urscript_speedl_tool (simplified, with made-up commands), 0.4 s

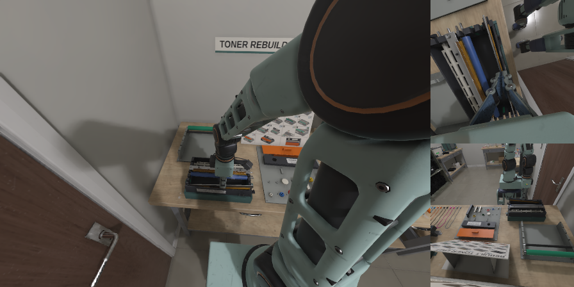R 32 550 315, 0 100 0, -8 0 -100, 2. Base. Camera 1561, 0 70 71, 100 0 0

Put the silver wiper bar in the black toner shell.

speedl(in_tool([-0.004, 0.005, 0.000, 0.00, 0.00, 0.00]), a=5)
rq_move(255)
set_base([0.000, 0.000, 0.000])
